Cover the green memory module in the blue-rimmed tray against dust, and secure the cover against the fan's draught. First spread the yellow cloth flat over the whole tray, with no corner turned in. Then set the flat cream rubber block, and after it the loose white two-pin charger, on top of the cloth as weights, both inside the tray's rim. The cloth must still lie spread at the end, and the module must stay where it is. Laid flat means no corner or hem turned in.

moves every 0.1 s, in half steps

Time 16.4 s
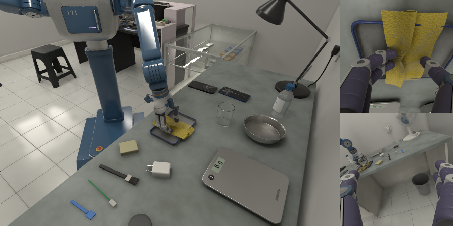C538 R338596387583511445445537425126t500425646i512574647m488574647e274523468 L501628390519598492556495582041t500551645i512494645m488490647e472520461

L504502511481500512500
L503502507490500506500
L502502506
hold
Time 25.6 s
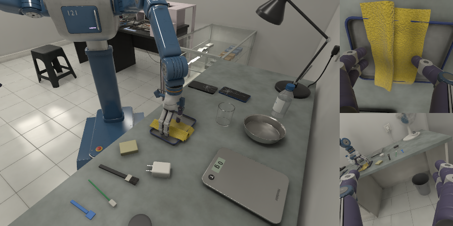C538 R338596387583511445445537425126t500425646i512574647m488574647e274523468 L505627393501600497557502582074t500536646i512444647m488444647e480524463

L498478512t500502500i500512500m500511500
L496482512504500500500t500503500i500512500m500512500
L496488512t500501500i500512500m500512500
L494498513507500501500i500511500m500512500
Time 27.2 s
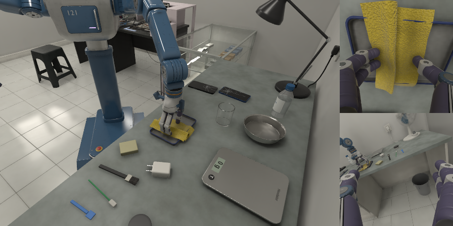C538 R338596387583511445445537425126t500425646i512574647m488574647e274523468 L504628392500600500557500582056t500537646i512464646m488464647e479528462

L493514526507500501500
hold
hold
Li500490500m500490500
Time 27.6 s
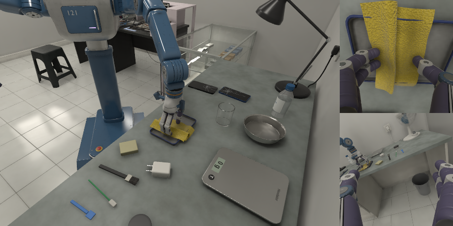C538 R338596387583511445445537425126t500425646i512574647m488574647e274523468 L504628391500600501557499582056t500537646i512464646m488464646e479529462

Li500488500m500488500
hold
hold
hold
hold
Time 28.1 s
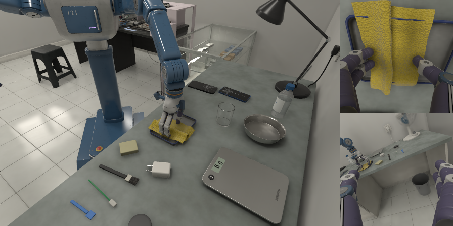C538 R338596387583511445445537425126t500425646i512574647m488574647e274523468 L504628391500600501557499582066t500537646i512453646m488454646e479529462

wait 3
Lt500510500i500490500m500490500
hold
Li500491500m500490500
Li500494500m500494500
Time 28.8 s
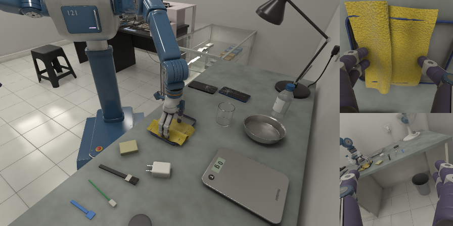C538 R338596387583511445445537425126t500425646i512574647m488574647e274523468 L504628391500600501557499582086t500546646i512443646m488443646e479529462

hold
Li500498500
hold
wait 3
L492512527505500502500
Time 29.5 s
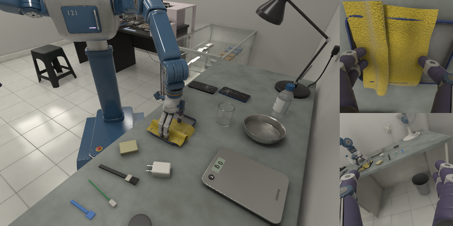C538 R338596387583511445445537425126t500425646i512574647m488574647e274523468 L504628391500600501557499582089t500547646i512441646m488441646e479529462

L492512527503500503500
hold
hold
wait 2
L495512524503500501500
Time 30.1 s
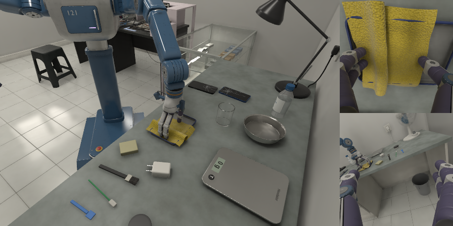C538 R338596387583511445445537425126t500425646i512574647m488574647e274523468 L504629392500600500557500582089t500547646i512441646m488441646e479528462

L495512524501500502500
hold
hold
hold
hold
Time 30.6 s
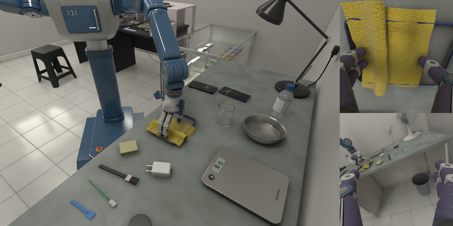C538 R338596387583511445445537425126t500425646i512574647m488574647e274523468 L504629392500600500557500582090t500548646i512441646m488441646e479528462

Lt500504501
Lt500501502
Lt500502502
Lt500502502
Lt500503501
Lt500504501
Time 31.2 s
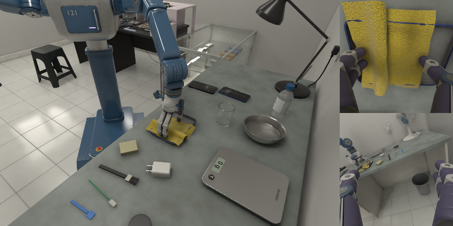C538 R338596387583511445445537425126t500425646i512574647m488574647e274523468 L504628393500600501557499582090t500548647i512441646m488441646e479528462

Lt500505501
hold
Lt500505501
Lt500505501
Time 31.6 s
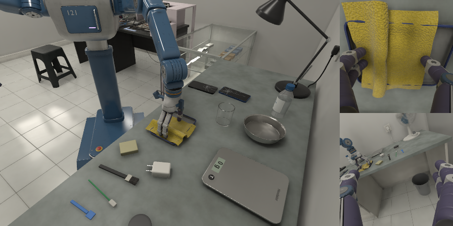C538 R338596388583511445445537425126t500425646i512574647m488574647e274523468 L504628393500600501557499582095t500553648i512441646m488441646e479528462

hold
Lt500505500
Lt500505500
Lt500505500
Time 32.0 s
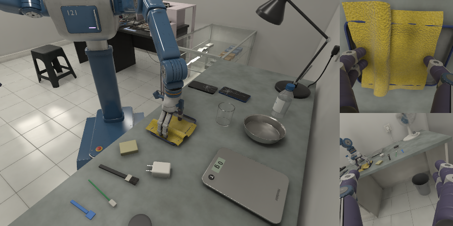C538 R338596388583511445445537425126t500425646i512574647m488574647e274523468 L504628393500600501557499582100t500558648i512441646m488441646e479528462

Lt500504500
Lt500504500
Lt500504500
Lt500504500
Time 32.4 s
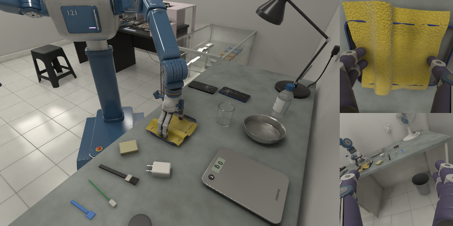C538 R338596388583511445445537425126t500425646i512574647m488574647e274523468 L504628393500600501557499582106t500564647i512441646m488441646e479528462

Lt500503500
Lt500503500
Lt500503499
Lt500504499
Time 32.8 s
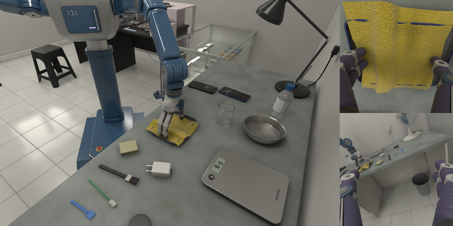C538 R338596387583511445445537425126t500425646i512574647m488574647e274523468 L504629392500600500557500582112t500570646i512441646m488441646e479528462

hold
Lt500502500
Lt500502500
Lt500503499
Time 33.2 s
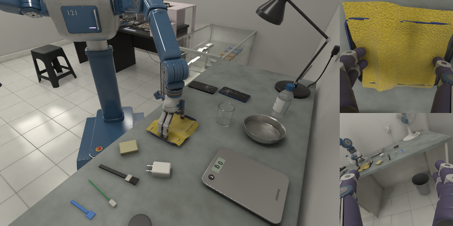C538 R338596387583511445445537425126t500425646i512574647m488574647e274523468 L504629392499600500557501582116t500574645i512441646m488441646e479528462

hold
hold
hold
hold
L494508522
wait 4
L496494521t500487501i500501500m500501500
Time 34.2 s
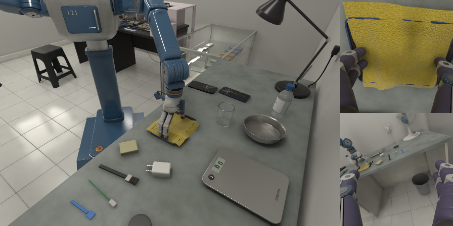C538 R338596387583511445445537425126t500425646i512574647m488574647e274523468 L504629392499600499557501582118t500576645i512441646m488441646e479528462

L495480519t500484501
L496456517t500489501i500502500m500502500
L497440519t500491502i500512501m500512501
L495444519t500501500i500500501m500500501
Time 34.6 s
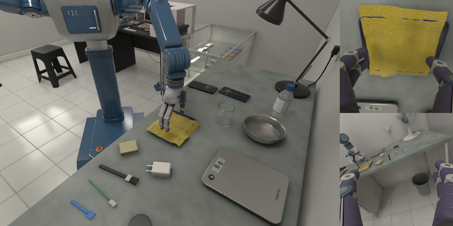C538 R338596387583511445445537425126t500425646i512574647m488574647e274523468 L505617391499600499557501582097t500560647i512447647m488447647e479521464

L495464519503500501500t500496501i500502501m500502501
L495484519t500500499i500494500m500494500
L496498517t500499499
Li500497499m500497499
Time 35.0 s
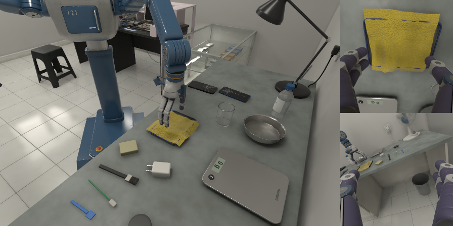C538 R338596387583511445445537425126t500425646i512574647m488574647e274523468 L504614392499600499557501582100t500560646i512442647m488442647e479517465

hold
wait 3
L495502515
hold
hold
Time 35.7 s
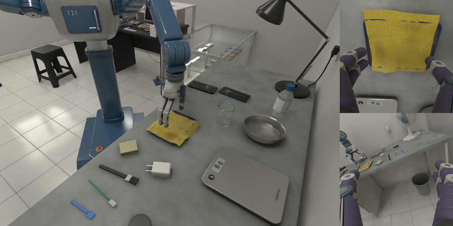C538 R338596387583511445445537425126t500425646i512574647m488574647e274523468 L504614392499600500557501582101t500560646i512442647m488442647e479517465

hold
L496502512500498500500
L490502506498492501500
L476498495493484503500
L459496480486474503500
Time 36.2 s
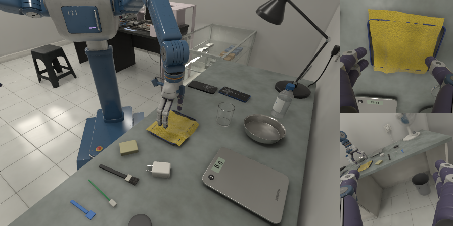C538 R338596387583511445445537425126t500425646i512574647m488574647e274523468 L502614390498600497553504585101t500560646i512442647m488442647e479517465

L445492464479462506500
L433488456475450512500
L423482449473440518500
L417480449470430523500
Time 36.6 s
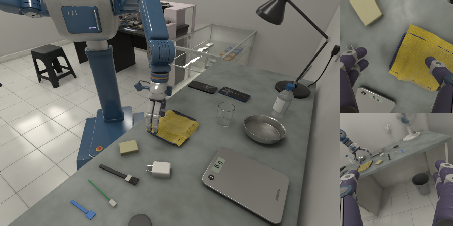C538 R338596387583511445445537425126t500425646i512574647m488574647e274523468 L488612380495598479520522596101t500560646i512441647m488442647e472512464

L415474450470422527500
L418470453470418532500
L423466460467414535500
L434466471468412539500
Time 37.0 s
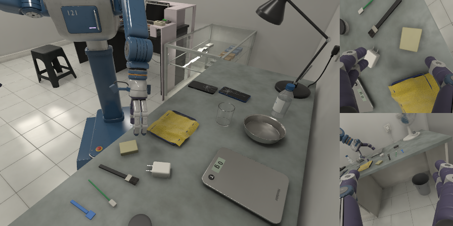C538 R338596387583511445445537425126t500425646i512574647m488574647e274523468 L471607368495589454457539581101t500560646i512441647m488441647e461505464

L450466483471414540500
L464466495471416540500
L477470513470420538500
L487474522470428534500
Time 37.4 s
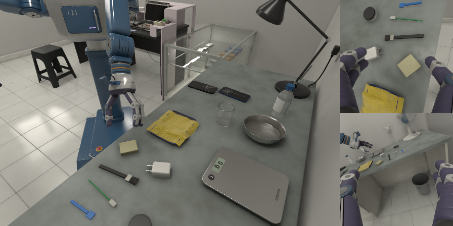C538 R338596387583511445445537425126t500425646i512574647m488574647e274523468 L464600364507577437411533530101t500560646i512441647m488441647e450499466

L496476523472438531500
L504480526474450526500
L509484527477460522500
L508488525483472516500
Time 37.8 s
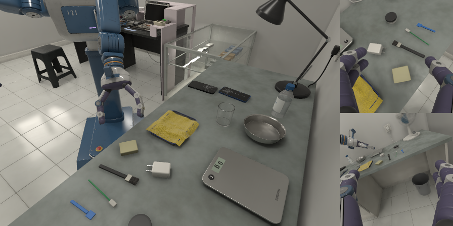C538 R338596387583511445445537425126t500425646i512574647m488574647e274523468 L464594365519567428402517490101t500560646i512441647m488441647e443496468

L506494521490484508500
hold
hold
hold
